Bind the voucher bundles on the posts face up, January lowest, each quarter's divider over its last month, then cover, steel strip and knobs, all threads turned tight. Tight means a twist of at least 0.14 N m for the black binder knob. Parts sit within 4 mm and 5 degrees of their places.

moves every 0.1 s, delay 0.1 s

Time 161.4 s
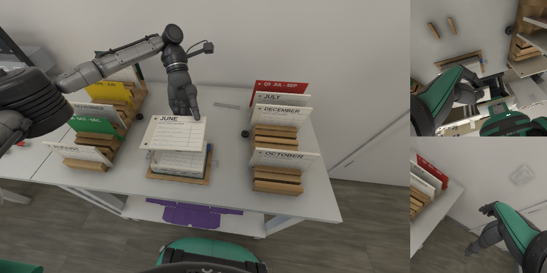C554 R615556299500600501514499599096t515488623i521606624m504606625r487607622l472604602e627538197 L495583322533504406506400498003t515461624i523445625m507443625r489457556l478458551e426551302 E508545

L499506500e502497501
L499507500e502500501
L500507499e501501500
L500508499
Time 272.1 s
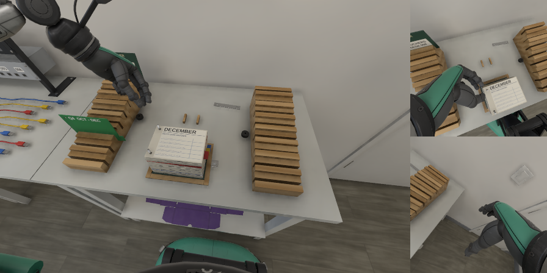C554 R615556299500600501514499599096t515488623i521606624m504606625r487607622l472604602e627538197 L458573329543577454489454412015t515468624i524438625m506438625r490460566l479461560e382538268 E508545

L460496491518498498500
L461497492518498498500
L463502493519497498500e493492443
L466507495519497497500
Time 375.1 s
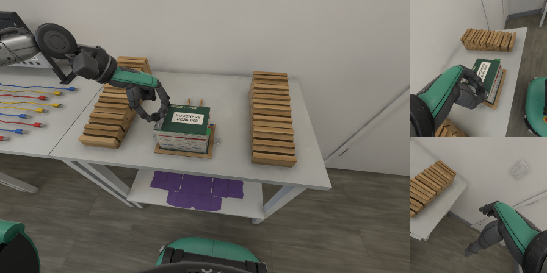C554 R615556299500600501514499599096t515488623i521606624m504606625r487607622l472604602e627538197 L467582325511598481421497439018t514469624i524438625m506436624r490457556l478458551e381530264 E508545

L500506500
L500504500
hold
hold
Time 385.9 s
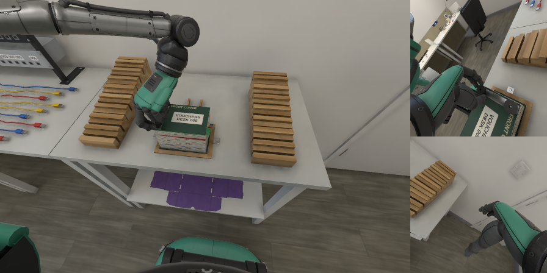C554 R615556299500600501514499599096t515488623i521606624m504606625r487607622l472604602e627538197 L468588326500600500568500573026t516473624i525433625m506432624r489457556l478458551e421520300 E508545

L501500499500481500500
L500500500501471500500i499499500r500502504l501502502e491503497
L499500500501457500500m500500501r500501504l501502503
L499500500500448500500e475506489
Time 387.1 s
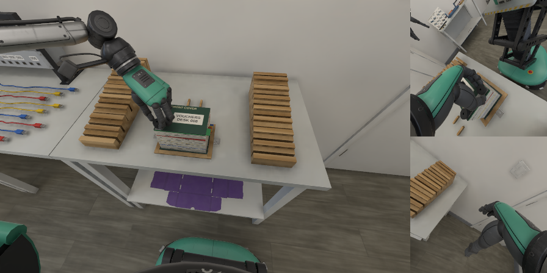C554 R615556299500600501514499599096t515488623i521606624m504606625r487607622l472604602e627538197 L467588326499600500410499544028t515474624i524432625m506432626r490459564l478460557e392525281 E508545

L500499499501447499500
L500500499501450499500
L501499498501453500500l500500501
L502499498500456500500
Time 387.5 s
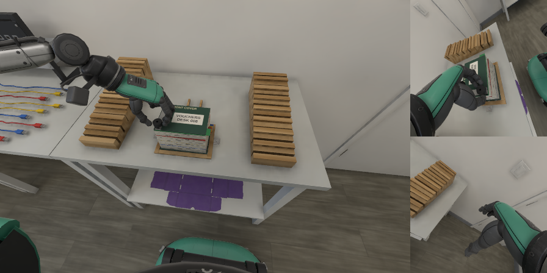C554 R615556299500600501514499599096t515488623i521606624m504606625r487607622l472604602e627538197 L467588326500600500404500470028t515474624i524432625m506431626r490459566l479460559e382528266 E508545

L501499499500456500500e496505492
L500500500501455500500
Re501502501 L500499501501452501500e506503514
L501498501501449501500
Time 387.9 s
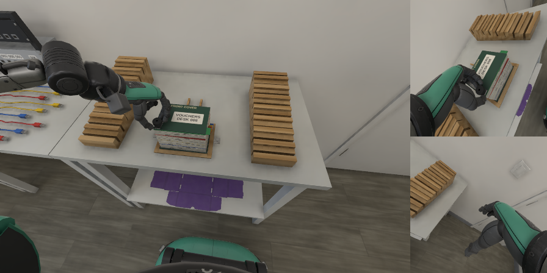C554 R615556299500600501514499599096t515488623i521606624m504606625r487607622l472604602e627538197 L467587325500600499441499420028t515474624i524432625m506431626r490459566l478461559e380529262 E508545

L501500500501447501500
L501498501501446501500m500502500
L500499501500445501500t500496501i500503501m500506500
L500500500500445501500
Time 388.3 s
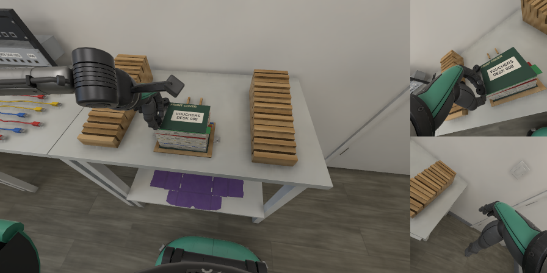C554 R615554298500600501514499599096t515488623i521606624m504606625r487607622l472604602e627537196 L467586324501600500511500401027t515474624i524432625m506432626r490459566l478461559e388526276 E508545

L501500500500446501500t500496500i500505500m500506499e547494541
L501500500500447502500t500494499i500507499m500500499e545484533
L500500500500463502500t500499499e534482520
L500500499499483502500t501494498i499502499m500505498
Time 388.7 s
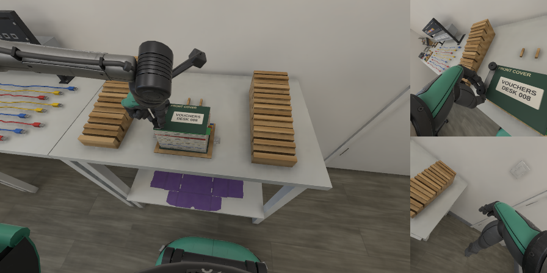C554 R615555299500600501514499599096t515488623i521606624m504606625r487607622l472604602e627538196 L468587325501600501577499436021t514471625i524437626m507435626r490459566l478461559e405522292 E508545

Lt502486496i498505498m499510497r500500497l501500498
Lt503484496i498507498m499511497
L500499499500502500500t502482494i498509497m499511496r500500497l501500497
L500499499500518500500t502480494i498510497m500511496r500500497
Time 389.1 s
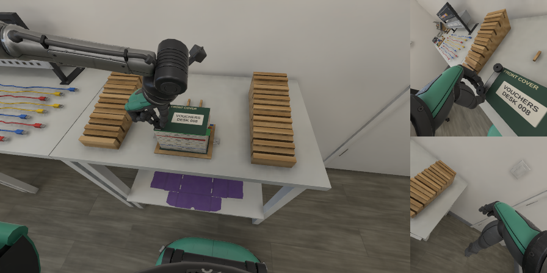C554 R615556299500600501514499599096t515488623i521606624m504606625r487607622l472604602e627538196 L468588325500600500586500448019t515470624i524437625m506436626r490459564l479460558e410521294 E508545

L499500498499538500500t501480494l501500498
L499500498499550499500t500482495i499508498m500510496r500500497l500500498e460502470
L499500498499554499500t499482494i499509497l500500498
L499500499499555500500t499481494i499510497m499511496r500499497l500500498
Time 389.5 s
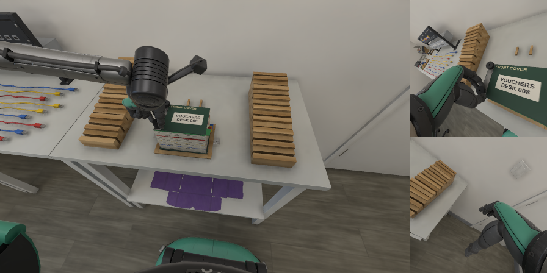C554 R615556299500600501514499599096t515488623i521606624m504606625r487607622l472604602e626538196 L468588325500600500555500416018t517469624i524437625m506436626r490460561l479460555e400521288 E508545

L499501499500555500500r500499497l500499498
L499501499500554499500i498509497l500499498
L499501499500552499500
L499501500499550499500t498481493r500499499l500499499
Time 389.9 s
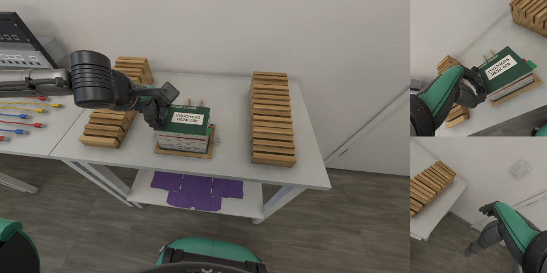C554 R615556299500600501514499599096t515488623i521606624m504606625r487607622l472604602e626538196 L468588325499600500480499402017t516469624i524438625m505436626r490459557l478460552e384528269 E508545

L499501501499548499500e492504485
Re500502501 L499501501499546499500
L499501501499545499500r500499499e502497506
L499501502499545499500
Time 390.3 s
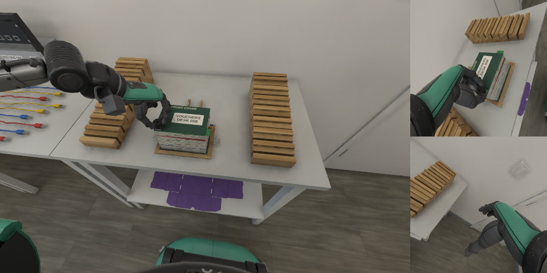C554 R615556299500600501514499599096t515488623i521606624m504606625r487607622l472604602e626538197 L467588325499600500422499437018t515469624i524438625m505436626r490458557l478459551e380531263 E508545

L499501502499548499500
L500501502499552499500
L500501503499555499500
L501500503499555499500
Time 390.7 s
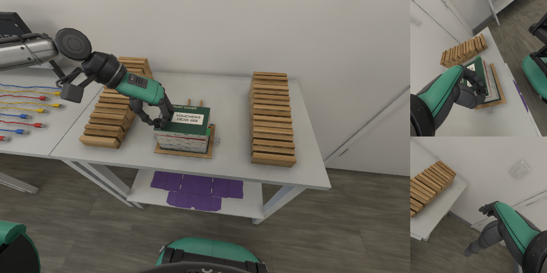C554 R615556299500600501514499599096t515488623i521606624m504606625r487607622l472604602e627538197 L467588325499600501400499501018t515470624i524438625m505436626r490457556l478459551e384529271 E508545

L501500503499555499500
L501500503499554500500t498480494e537496538
L502500503499554500500
L503500502499555501500e540494531
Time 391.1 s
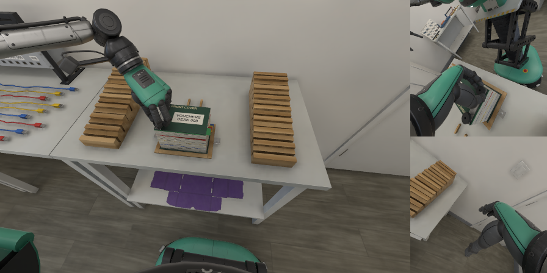C554 R615556299500600501514499599096t515488623i521606624m504606625r487607622l472604602e627538197 L467588326500600501430500571018t516470624i524438625m505436626r490457556l478459551e397529286 E508545

L503500502499555501500t497481493m501511495e540492527
L503499502499555501500t497484495i499508498m500509497
L502499501499554500500t499494498i500503499m500504499e530496516
L502500500499554500500t500501500i499500500m499501500
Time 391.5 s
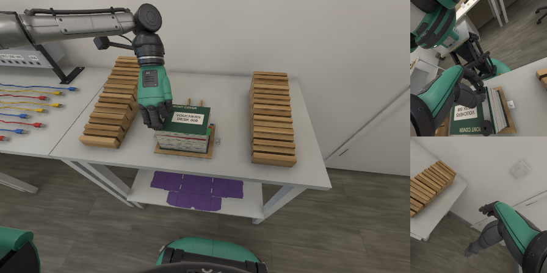C554 R615556299500600501514499599096t515488623i521606624m504606625r487607622l472604602e627538196 L467588326500600501500499600018t515469624i524437625m506436626r490457556l478459551e411526297 E508545

L502499500499554501500t500502500i499499500m499500500e523486508
L502499500499550501500t500502500i500499499m500499499e518481504
L501499500500516501500t500502500i500499499m500497499
L500500500500475501500t500504500i500498500m500496500e497501499
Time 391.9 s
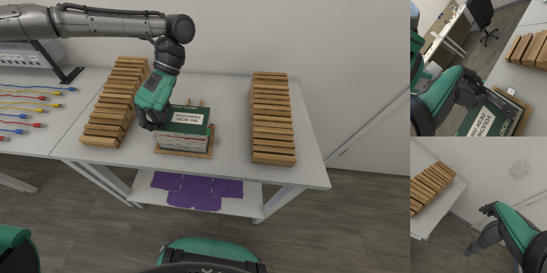C554 R615556299500600501514499599096t515488623i521606624m504606625r487607622l472604602e626538197 L468588325501600500568500573022t516471624i524434626m505435626r490457556l478459551e420522300 E508545

L499501501500451500500i500498500m500497500
L499500502501446500500i500498500e482504493
L499499500501446500500i500499500r500501502l500501501
L499499499500446500500m501500500r500503503l500501504
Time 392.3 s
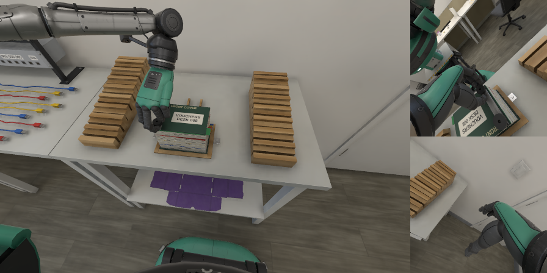C554 R615556299500600501514499599096t515488623i521606624m504606625r487607622l472604602e627538196 L468588326500600500523500597029t516475624i524432625m505431626r490457556l478459551e416523298 E508545

L499500499500446499500i500501500r500502506l500501503
L499500499501446499500m501501500r500501504l501502503
L499500499501446500500r500500503l501502503e462502470
L500499499500446500500r500500502l501501503
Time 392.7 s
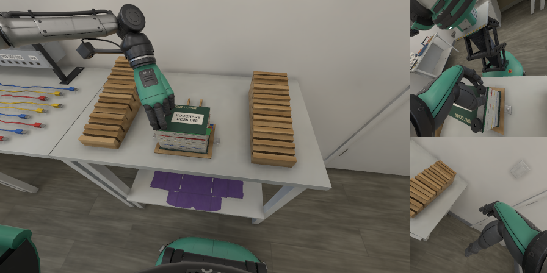C554 R615556299500600501514499599096t515488623i521606624m504606625r487607622l472604602e627538196 L467588326500600500448500585029t516475624i524432625m506431625r490460561l478460555e402526290 E508545

L500499499501446499500r500500502
L500500498501446499500r500500502l500500502
L500500498501446500500t499500500r500500502e471504461
L500500498501447500500
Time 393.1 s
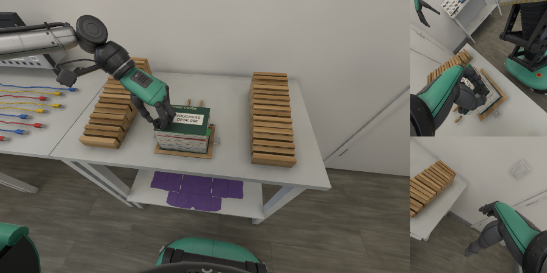C554 R615556299500600501514499599096t515488623i521606624m504606625r487607622l472604602e627538197 L467588326499600500403500524028t516475624i524432625m506432625r490460564l479461558e388528276 E508545

L501499499501450500500r500500501l500499501
L501499499501454500500
L501499499501456500500
L501499499501456500500
